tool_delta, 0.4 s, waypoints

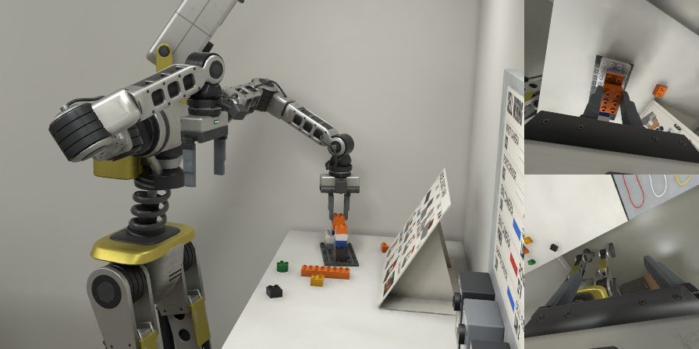R -108 318 1457, 0 100 0, -41 0 -91, 110. L 229 581 2123, 0 100 1, 100 0 1, 31. Base. Camera 687, 0 21 98, 100 -1 0

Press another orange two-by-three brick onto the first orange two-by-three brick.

R502498499500500500500 L500499497500500500489 B500500500
